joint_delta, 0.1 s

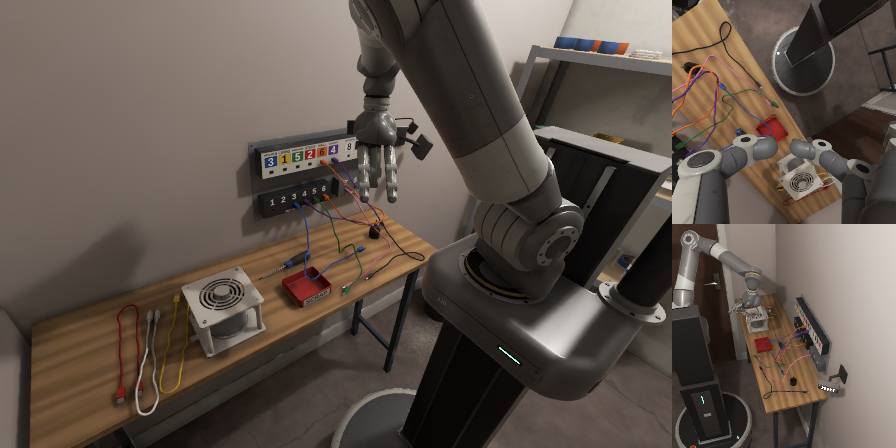R joints 18 41 -95 123 -112 -89 16, 48 -372 1208, 3 11 -99, 55 83 11, 13, tips 0 -20 157, 30 125 157, 0 17 160, -30 124 157. Torso joints 918. Base. Camera 568 162 1562, -52 -66 -55, -81 58 7

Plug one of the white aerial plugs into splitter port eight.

R422513488485526453685501t500500499i500500500m500500500 B500500500
